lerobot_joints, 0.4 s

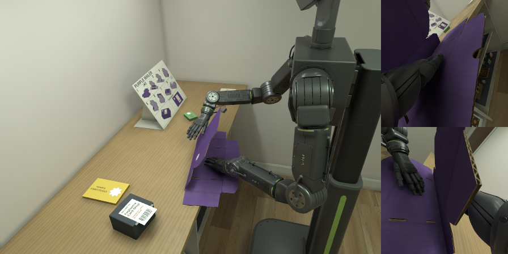R joints 24 25 -29 81 77 -65 -57, 499 -96 863, -3 26 -97, 33 92 23, 24, tips 46 88 63, 22 120 82, 4 129 86, -15 122 82, -34 103 71. L joints -9 20 -34 101 13 -29 -3, 380 38 766, 21 -17 -96, -76 59 -27, 26, tips 46 -87 63, 23 -121 81, 3 -130 84, -14 -121 81, -33 -103 71. Torso joints 815. Base. Camera 145 979 1629, 31 -79 -53, -94 -32 -7
{"right_j1.pos": 23.8, "right_j2.pos": 24.9, "right_j3.pos": -29.0, "right_j4.pos": 80.7, "right_j5.pos": 77.2, "right_j6.pos": -65.4, "right_j7.pos": -57.1, "right_grip.pos": 30, "right_thumb_x.pos": 45.6, "right_thumb_y.pos": 87.6, "right_thumb_z.pos": 62.8, "right_index_x.pos": 22.3, "right_index_y.pos": 120.3, "right_index_z.pos": 81.6, "right_middle_x.pos": 3.6, "right_middle_y.pos": 128.6, "right_middle_z.pos": 85.6, "right_ring_x.pos": -14.7, "right_ring_y.pos": 121.7, "right_ring_z.pos": 82.0, "right_little_x.pos": -33.6, "right_little_y.pos": 103.3, "right_little_z.pos": 71.2, "left_j1.pos": -9.5, "left_j2.pos": 19.6, "left_j3.pos": -34.4, "left_j4.pos": 100.7, "left_j5.pos": 13.2, "left_j6.pos": -29.0, "left_j7.pos": -3.4, "left_grip.pos": 32, "left_thumb_x.pos": 46.3, "left_thumb_y.pos": -87.2, "left_thumb_z.pos": 62.7, "left_index_x.pos": 22.5, "left_index_y.pos": -120.9, "left_index_z.pos": 80.8, "left_middle_x.pos": 3.2, "left_middle_y.pos": -130.1, "left_middle_z.pos": 83.9, "left_ring_x.pos": -14.3, "left_ring_y.pos": -121.2, "left_ring_z.pos": 80.7, "left_little_x.pos": -33.1, "left_little_y.pos": -102.9, "left_little_z.pos": 71.5, "t1.pos": 814.9, "forward.pos": 0.0, "left.pos": 0.0, "turn_left.pos": 0.0}

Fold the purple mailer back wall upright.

{"right_j1.pos": 32.4, "right_j2.pos": 27.7, "right_j3.pos": -42.7, "right_j4.pos": 76.9, "right_j5.pos": 77.0, "right_j6.pos": -72.5, "right_j7.pos": -42.5, "right_grip.pos": 31, "right_thumb_x.pos": 46.9, "right_thumb_y.pos": 87.4, "right_thumb_z.pos": 62.5, "right_index_x.pos": 22.0, "right_index_y.pos": 119.8, "right_index_z.pos": 81.0, "right_middle_x.pos": 3.6, "right_middle_y.pos": 128.9, "right_middle_z.pos": 85.4, "right_ring_x.pos": -14.8, "right_ring_y.pos": 121.7, "right_ring_z.pos": 82.0, "right_little_x.pos": -33.6, "right_little_y.pos": 102.7, "right_little_z.pos": 71.5, "left_j1.pos": -8.1, "left_j2.pos": 19.2, "left_j3.pos": -35.4, "left_j4.pos": 99.3, "left_j5.pos": 13.5, "left_j6.pos": -32.7, "left_j7.pos": -3.6, "left_grip.pos": 13, "left_thumb_x.pos": 46.0, "left_thumb_y.pos": -87.4, "left_thumb_z.pos": 62.9, "left_index_x.pos": 23.1, "left_index_y.pos": -114.5, "left_index_z.pos": 87.8, "left_middle_x.pos": 8.2, "left_middle_y.pos": -110.1, "left_middle_z.pos": 100.9, "left_ring_x.pos": -13.3, "left_ring_y.pos": -116.2, "left_ring_z.pos": 86.7, "left_little_x.pos": -33.1, "left_little_y.pos": -103.0, "left_little_z.pos": 71.4, "t1.pos": 814.5, "forward.pos": 0.0, "left.pos": 0.2, "turn_left.pos": 0.0}
